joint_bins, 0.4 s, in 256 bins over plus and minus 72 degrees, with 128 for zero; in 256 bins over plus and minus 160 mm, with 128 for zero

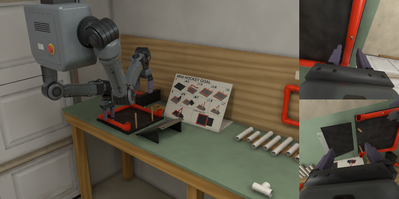R joints 18 -7 -30 96 8 -115 24, 463 -18 280, 0 0 -100, 0 100 0, 94. L joints -7 -2 -3 91 17 -84 76, 384 237 58, 0 0 -100, -100 0 0, 46. Torso joints 713. Base. Camera -720 -1283 873, 65 67 -36, 71 -71 -4

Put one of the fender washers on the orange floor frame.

128 128 128 128 128 128 128 255 122 131 129 144 145 118 144 93 128 128 128 128
